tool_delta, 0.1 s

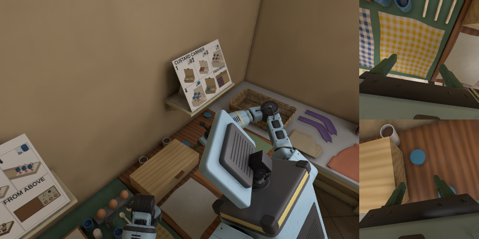R 123 1045 992, -41 85 32, 62 1 78, 73. L -129 991 434, 0 100 0, 67 0 75, 110. Base. Camera 1141, 0 65 76, 100 0 0

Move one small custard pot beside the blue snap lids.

R521508525499497499500 L501500501500500500500 B500500500
